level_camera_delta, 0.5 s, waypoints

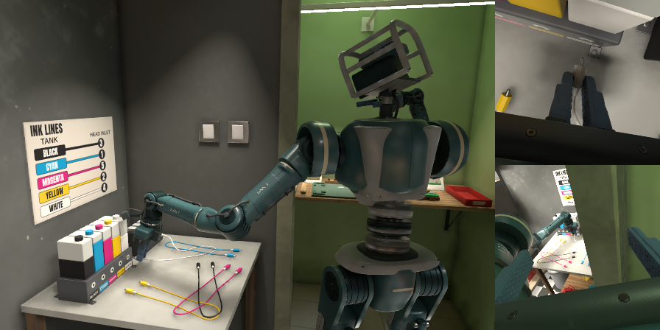R 478 6 1372, -97 14 -21, -21 0 98, 110. L -358 517 1079, -29 96 4, 17 1 99, 12. Base. Camera 570, 0 18 98, 100 -1 0

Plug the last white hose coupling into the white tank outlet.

R500500500 L494502501499505501488 B500500500
